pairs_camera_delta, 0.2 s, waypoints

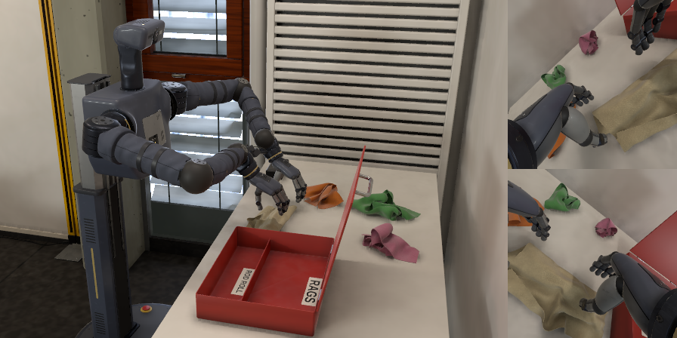R 59 129 1969, 4 90 43, 97 7 -25, 60, tips 15 9 124, 21 84 125, 4 84 125, -12 85 122, -28 87 109. L 118 98 2126, -2 96 29, -88 -16 46, 76, tips 15 -1 124, 21 -92 126, 4 -92 126, -12 -93 122, -28 -94 107. Base. Camera 1747, 0 -93 -38

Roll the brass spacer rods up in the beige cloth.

R: position x=+0 y=+0 z=+0 grip=+1 thumb thumb_x=+0 thumb_y=-1 thumb_z=+0 index index_x=+0 index_y=+0 index_z=+0 middle middle_x=+0 middle_y=+0 middle_z=+0 ring ring_x=+0 ring_y=+0 ring_z=+0 | L: position x=+0 y=+3 z=+1 grip=+1 thumb thumb_x=+0 thumb_y=+0 thumb_z=+0 index index_x=+0 index_y=+0 index_z=+0 middle middle_x=+0 middle_y=+0 middle_z=+0 ring ring_x=+0 ring_y=+1 ring_z=+0 little little_x=+0 little_y=+0 little_z=+0 | base forward=+0 left=+0 turn_left=+0.0
